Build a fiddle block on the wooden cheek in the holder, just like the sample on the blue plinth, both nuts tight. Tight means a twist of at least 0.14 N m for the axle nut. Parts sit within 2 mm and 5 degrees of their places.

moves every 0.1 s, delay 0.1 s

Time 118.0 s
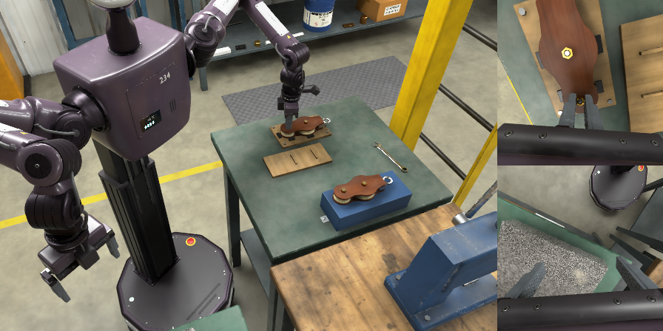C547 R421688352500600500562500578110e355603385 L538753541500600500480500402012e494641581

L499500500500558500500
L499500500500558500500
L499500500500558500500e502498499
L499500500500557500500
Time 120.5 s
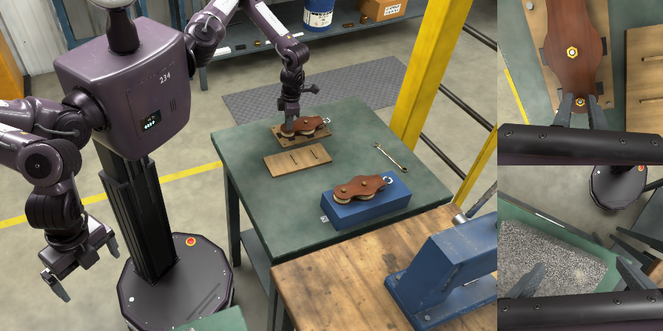C547 R421688352500600500562500578110e354603385 L538754541500600500522500402022e493642582

L499499500500441500500
L499500500500442500500
L499500501500442500500e497506502
L499499500500442500500
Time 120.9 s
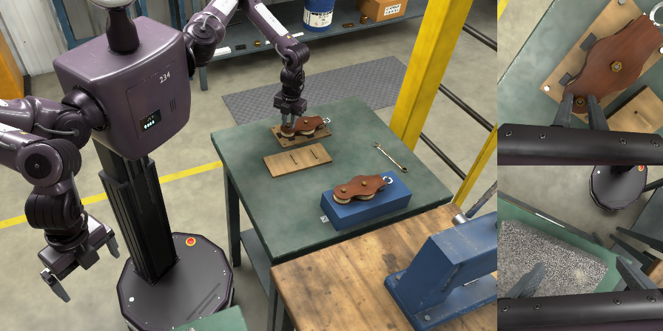C547 R421688352500600500562500578110e355603385 L538754541500600500594500466022e492644583

L498499500500442500500
L499499501500442500500
L499499501500442500500e497506502
L499500500500442500500
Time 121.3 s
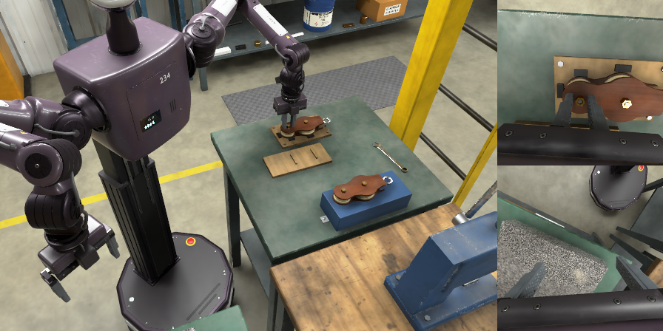C547 R421688352500600500562500578110e355603385 L538753541500600500591500542022e491645583

L499500500500441500500
L499499500500441500500
L499499500499443500500e498506501
L499500500499449500500
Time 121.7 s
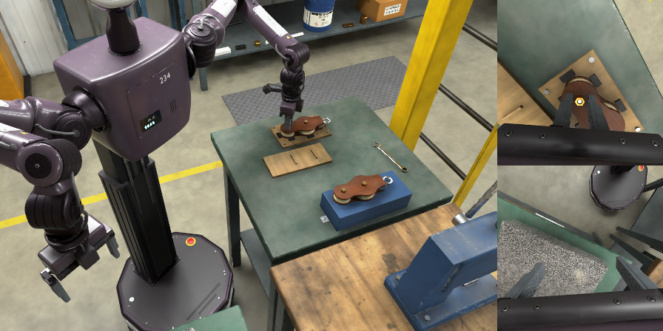C547 R421688352500600500562500578110e355603385 L538754541500600500523500597022e491647583

L499499501500458500478
L498499500500476500500
hold
hold
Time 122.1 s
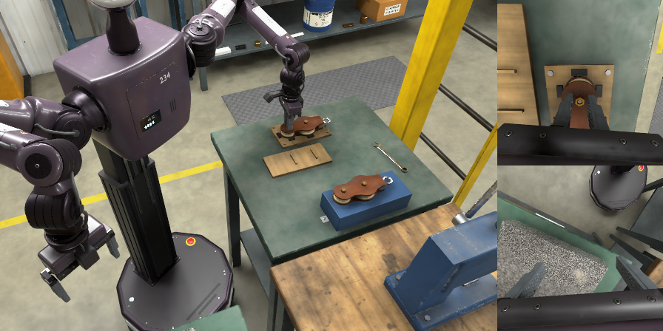C547 R421688352500600500562500578110e355603385 L538754541500600500473500596022e490649584

L499499501500500500500
hold
hold
hold
L499499500500525500500e501501500
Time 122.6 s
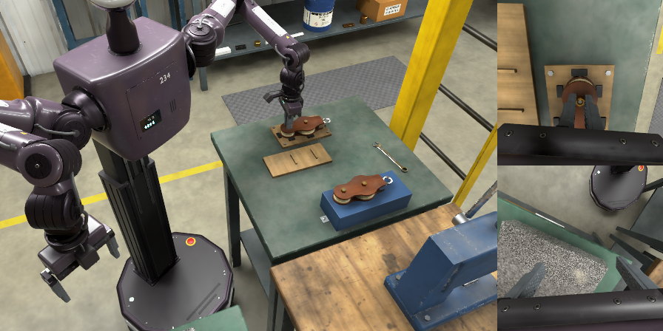C547 R421688352500600500562500578110e355603385 L538754541500600500473500596012e490648584

L499500500500550500500
L499500500500558500500
L499500500500558500500e504497498
L499500500500558500500
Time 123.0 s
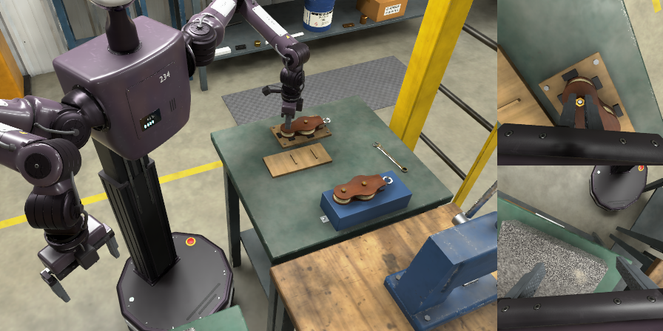C547 R421688352500600500562500578110e354603385 L538754541500600500532500595012e491647583

L499500500500558500500
L499500500500558500500e501497500
L499500500500558500500
L499499500500559500500
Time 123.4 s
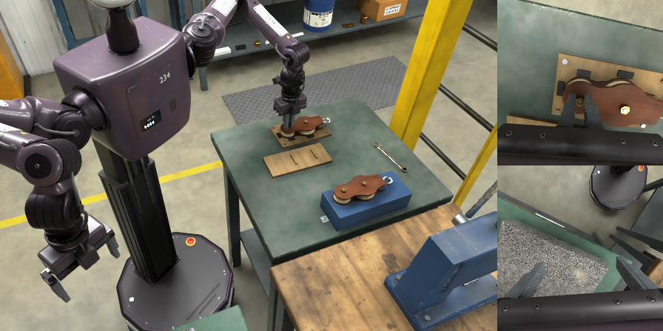C547 R421688352500600500562500578110e355603385 L538754541500600500594500535012e491646583

L499499500500559499500
L499499500500558499500e500497500
L499499500500558500500
L498499500500558500500
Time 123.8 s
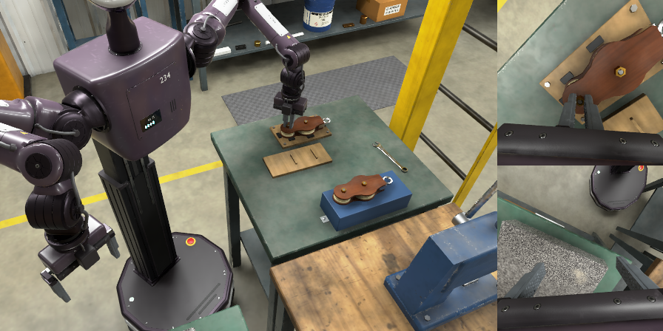C547 R421688352500600500562500578110e355603385 L538754541500600500586500448012e492644582

L498500500500558500500
L499500500500558500500e502498499
L499500500500558500500
L499499500500558500500
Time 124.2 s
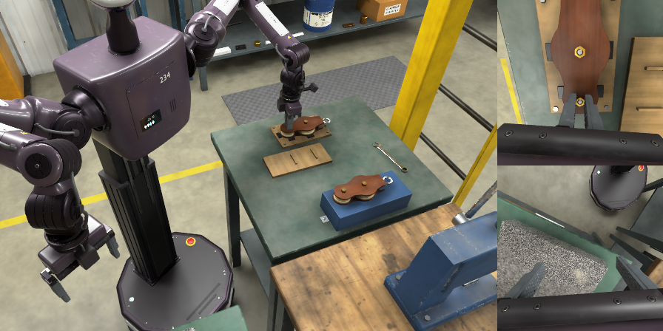C547 R421688352500600500562500578110e354603385 L538754541500600500514500401012e494642582

L499500500500558500500
L499500500500558500500e502498499
L499500500500559500500
L499500501500559500500
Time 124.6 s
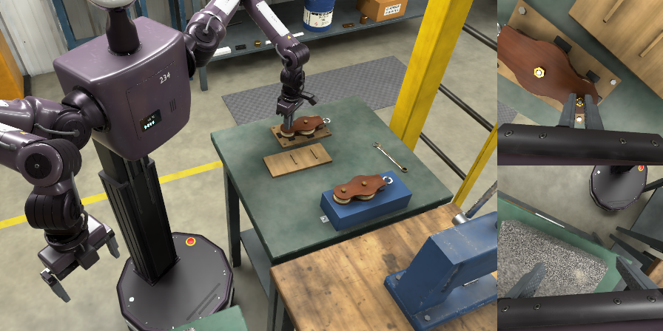C547 R421688352500600500562500578110e354603385 L538754541500600500431500427012e495640581

L499500501500557500500e503497498
L499499501500551500500
L499499501500542500510
L499499501500524500500
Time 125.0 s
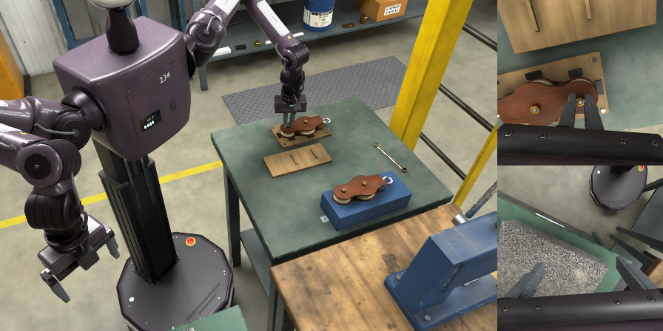C547 R421688352500600500562500578110e354603385 L538754541500600500400500504012e495638580

L499499501500508500500
hold
hold
hold
